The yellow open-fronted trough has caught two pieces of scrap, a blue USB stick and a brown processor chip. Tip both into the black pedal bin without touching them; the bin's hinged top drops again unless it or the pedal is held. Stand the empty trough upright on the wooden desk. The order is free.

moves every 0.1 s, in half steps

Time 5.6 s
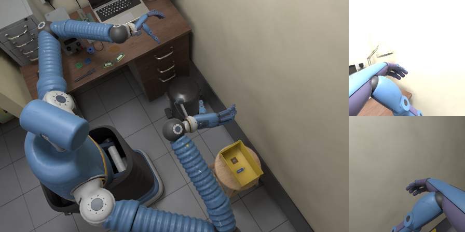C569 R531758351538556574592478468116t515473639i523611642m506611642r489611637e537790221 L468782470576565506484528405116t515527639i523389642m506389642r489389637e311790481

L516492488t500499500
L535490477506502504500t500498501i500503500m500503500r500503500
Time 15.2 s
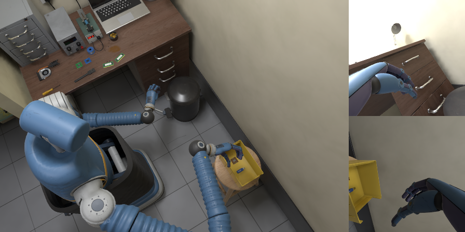C569 R559854312556566451575483563052t515507644i523574642m506574642r490575637e531796204 L451909443523567571512570430008t515468644i523445641m506443642r490446637e317895388

Rt500507501i500496499m500497499 L491608513508480503500t500501500i500503501m500504501r499502500e534516469
Rt499501500i500501500m501500500 L492610511508480503500t500501499i500499500m500499500e541516470
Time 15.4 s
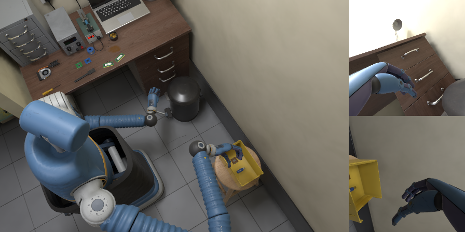C569 R559855311556566450575483564048t515509644i523572642m506573642r490575637e531796203 L449921445517565574516572433006t515468644i523447642m506446642r490447637e320897384

Rm500501500 L493610512505482502500t500493499i500502499m500500499r500502500e546516472
L492610511505482502500t500499500i500501500m500502500e551516472
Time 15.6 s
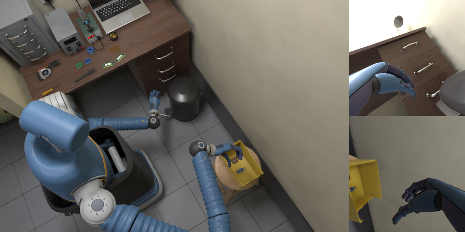C569 R559855311556566450575483564048t515510644i523573642m506573642r490575637e531795203 L448933446511563577520574436004t515465644i523447641m506445642r489448637e325898381

Rt500499500 L493610512505480502500t500497500i500501500m500501500r500503500e559514475
L493608512505480502500t501488499i499506498m500504499r500504500
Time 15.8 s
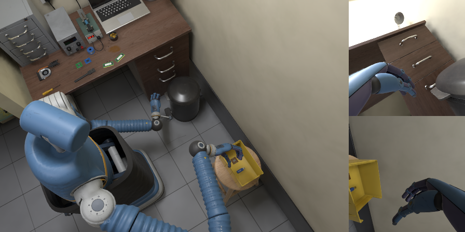C569 R559855311556566450575483564050t515509644i523574642m506574642r490575637e531796203 L447945448505561579524576440002t515465644i523448642m506447642r490449637e331900379

L493602512505482502500t500497499i500502500m500502500r500502500
L491590509504484503500i500503501m500504501r500504500
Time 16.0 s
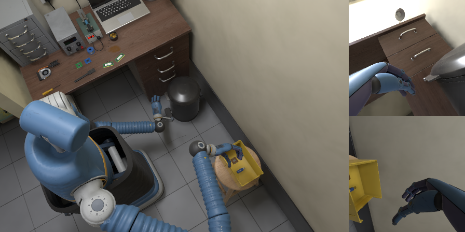C569 R559855311556566451575483564050t515509644i523574642m506574642r490575637e531795203 L446956449499559581527578443000t515460643i523449642m506448641r490452637e338901377

L494572510504488503500t500502500m500504501
L496550506503492501500i500505500m500505500
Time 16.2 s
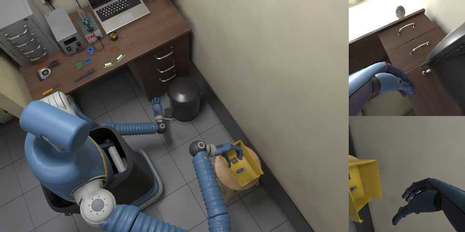C569 R559855311556566450575483564050t515509644i523574642m506574642r490575637e531796203 L445964450495557582529579446000t515462643i523451643m506451642r489454638e344902375

L497530504500494500500t500497500i500502499m500501499
L498512501t500494500
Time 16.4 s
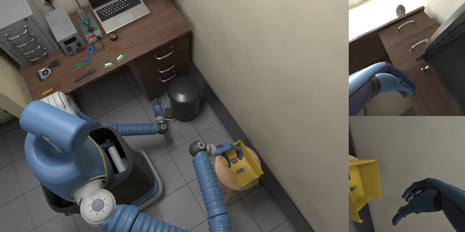C569 R559855311556566450575483564050t515509644i523574642m506574642r490575637e531796203 L445968450493557582530579447000t515463643i523452643m506452642r489455637e347902375

Li499501499
hold
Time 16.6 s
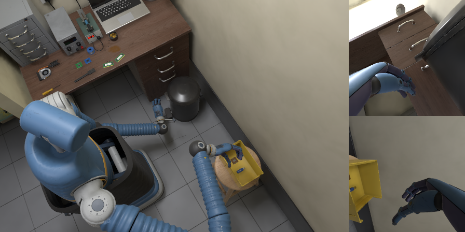C569 R559855311556566450575483564050t515509644i523574642m506574642r490575637e531795203 L445969450493557582531579447000t514461643i523451642m506451642r489455637e348902375

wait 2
L500498500
R496494502 L503498501
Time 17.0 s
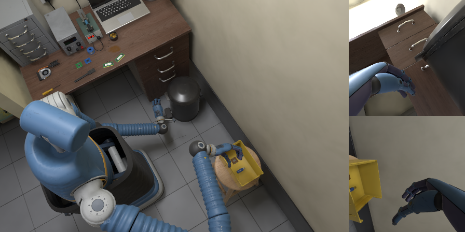C569 R559855311556566450575483564050t515509644i523574642m506574642r490575637e531796203 L445969450493557582531579447000t514461643i523451642m506451642r489455637e347902375

hold
R496494500
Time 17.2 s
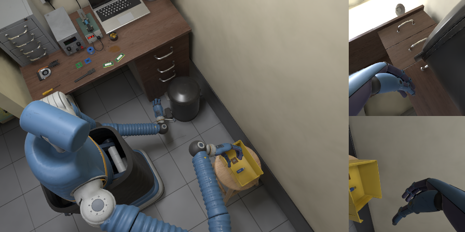C569 R559854312556566450575483564050t515509644i523574642m506574642r490575637e531795204 L445969450493557582531579447000t514461643i523451642m506451642r489455637e348902375

hold
hold
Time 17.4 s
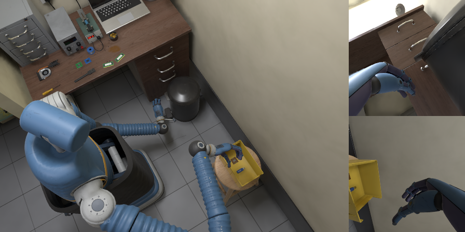C569 R559854311556566450575483564050t515509644i523574642m506574642r490575637e531795203 L445969450493557582531579447000t514461643i523451642m506451642r489455637e348902375

hold
R498500501 L497502499
R498512501e504516503 L495514498e502514504
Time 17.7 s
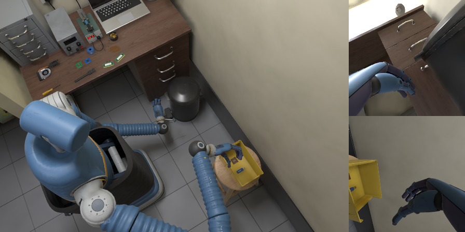C569 R559855311556566450575483564050t515509644i523574642m506574642r490575637e531796203 L445969450493557582531579447000t514461643i523451642m506451642r489455637e348902375

R496530502498500501500e506536504 L495532498e500532504
R496548500e506554504 L493548499499500503500e501546502
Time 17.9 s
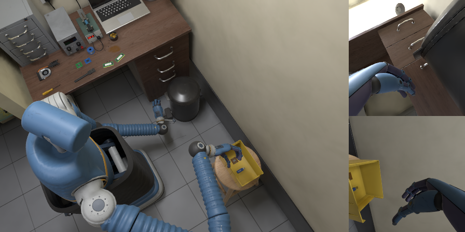C569 R558858311556566450575484564050t515509644i523574642m506574642r490575637e531799204 L444973450493557581531579447000t514461643i523451642m506451642r489455637e348905375

R498552501e505560502 L496554497e506548499
R498548501500500500500e504556500 L499548498e506546499
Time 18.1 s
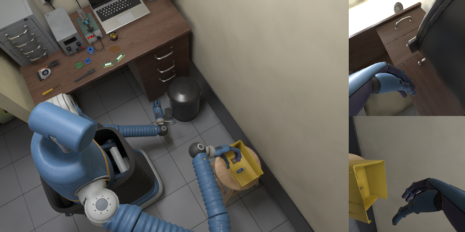C569 R558865311556566450576485564050t515509644i523574642m506574642r490575637e532805204 L444979450492558581530579447000t514461643i523451642m506451642r489455637e348910375

R498540501e507552501 L499542498e503546501
R498534501e506550499 L498536501e499546503
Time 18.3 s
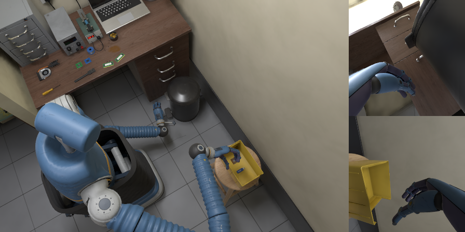C569 R558870311556566450576485564050t515509644i523574642m506574642r490575637e533811204 L444984449492558581530579447000t514461643i523451642m506451642r489455637e348915375

R498534501e506550499 L498536501e498546501
R498534501e506550499 L501534502e501546502
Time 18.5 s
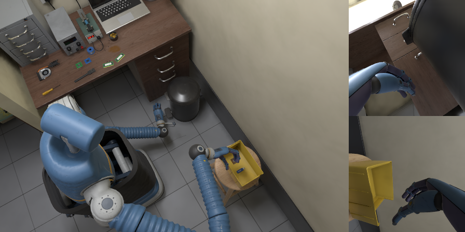C569 R558874311556566450575485564050t515509644i523574642m506574642r490575637e533816204 L444988450492558581530579447000t514461643i523451642m506451642r489455637e347920375

R500532500e506550499 L503536501e503546501
R500530500e506550499 L504532503e502548504
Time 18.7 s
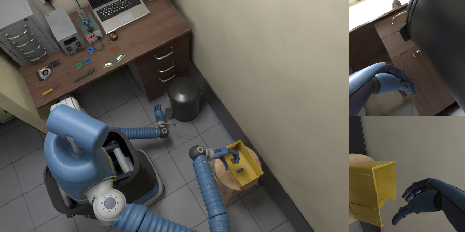C569 R558878311556566450575485564050t515509644i523574642m506574642r490575637e534821204 L444992450492558581530579447000t514461643i523451642m506451642r489455637e347924375

R498524501e509548500 L505524502501500497500e497548504
R498508501501500497500e509536500 L506512504e495542504
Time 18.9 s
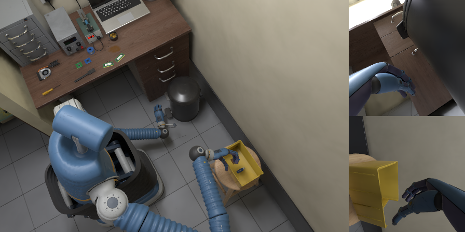C569 R558882311556566450576485564050t515509644i523574642m506574642r490575637e535826204 L444996450492558581530579447000t514461643i523451642m506451642r489455637e347929375

R500492500 L506498504
hold
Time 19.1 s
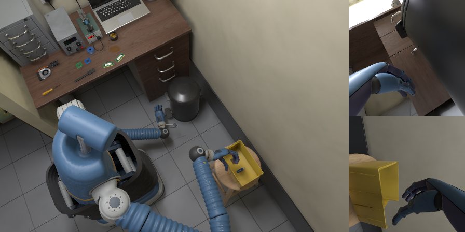C569 R559881311556566450575484564050t515509644i523574642m506574642r490575637e535828203 L445996450492558581530579447000t514461643i523451642m506451642r489455637e346933376

R498494501
hold
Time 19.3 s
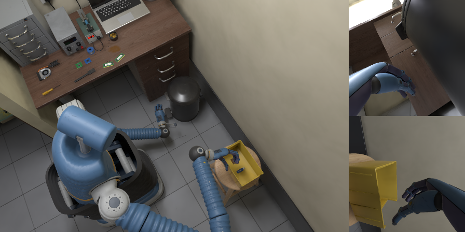C569 R559880311556566450575483564050t515509644i523574642m506574642r490575637e535827203 L445995450493557582531579447000t514461643i523451642m506451642r489455637e346932376

hold
R500508500i500499500m500499500 L501504502
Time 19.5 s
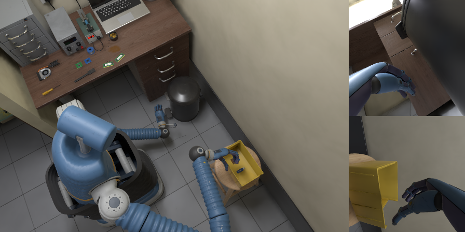C569 R559881311556566450575484564050t515509644i523574642m506574642r490575637e535828203 L445996450492557582530579447000t514461643i523451642m506451642r489455637e346932376

R501518497t500501500i500498500r500498500 L504510503497500499500
R504534494t500504501 L506522504495500498500
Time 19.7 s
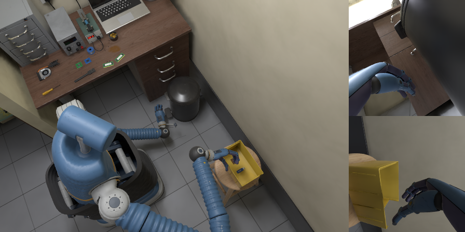C569 R559883311556566450575484564049t515509644i523573642m506573642r490574637e535829203 L446997451493558581531579447000t514461643i523451642m506451642r489455637e347932376

R505548491t500501500m500499500 L508532503491500500500
R506558490t500502500i500499500r500499500e494520496 L511540504488500499500
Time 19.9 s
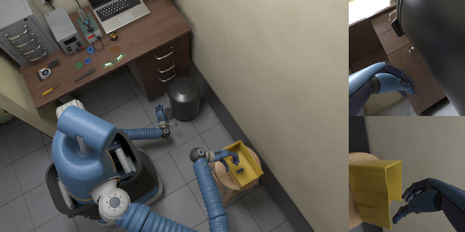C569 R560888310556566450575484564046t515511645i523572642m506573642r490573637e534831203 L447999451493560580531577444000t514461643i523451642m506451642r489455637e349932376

R507558492t500508501i500495499m500498500r500496500 L514544507488500499500
R506556493t500502500i500497500m500498500r500497500 L515546508488500499500
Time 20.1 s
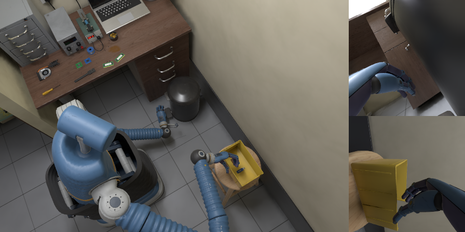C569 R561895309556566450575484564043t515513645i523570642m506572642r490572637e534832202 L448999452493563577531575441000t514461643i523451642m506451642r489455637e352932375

R505554491t500502500m500499500r500496500 L512550507486500498500
R503548492t501511500i500494499m500496499r500496500 L513548505486500498500
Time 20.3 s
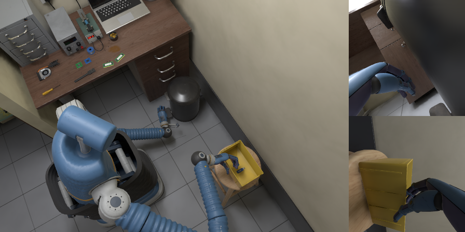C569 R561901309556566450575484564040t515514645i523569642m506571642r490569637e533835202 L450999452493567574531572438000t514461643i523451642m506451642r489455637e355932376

R502544495t500502500i500498500m500497500r500498500e496516502 L514546507488500499500
R502536495t500503500i500496501m500496501r500496500e499510503 L512544507488498499500
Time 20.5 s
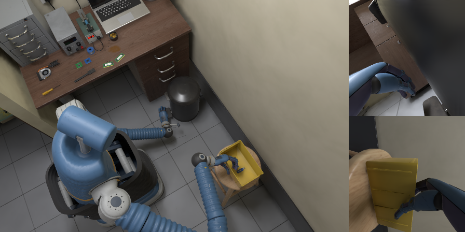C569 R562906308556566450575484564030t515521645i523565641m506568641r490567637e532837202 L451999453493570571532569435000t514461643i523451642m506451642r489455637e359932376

R500528496t500502500i500497501m500496501r500495500 L510542506490498498500
R498518496i500495500m500495500 L508534503493500499500
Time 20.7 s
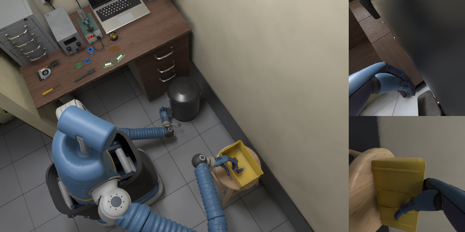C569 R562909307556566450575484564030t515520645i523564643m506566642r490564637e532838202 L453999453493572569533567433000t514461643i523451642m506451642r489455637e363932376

R499508498i500494500m500494500r500495500 L505528502
R500502500t500503500i500495500m500495500r500495500 L503522501497500499500
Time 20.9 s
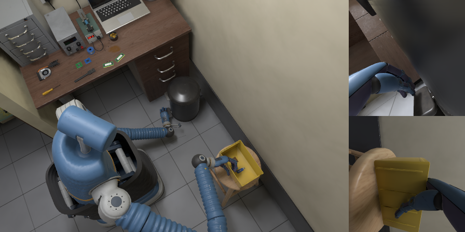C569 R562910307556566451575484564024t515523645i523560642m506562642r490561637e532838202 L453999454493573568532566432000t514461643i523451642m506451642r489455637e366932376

R500500500500500500500i500495500m500495500r500495500 L500520500497500499500
R499500498t500503500i500494500m500495500r500495500 L497520499
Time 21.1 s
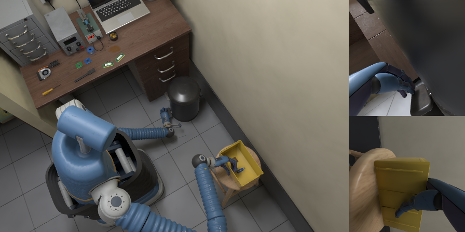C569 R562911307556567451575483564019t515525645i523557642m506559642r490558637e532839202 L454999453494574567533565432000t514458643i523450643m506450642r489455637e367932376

Rt500503499i500495500m500495500r500495500 L498524501t502487498i498509496m500505498
Ri500494500m500495500r500495500 L497530504t503477495i497516493m500509496
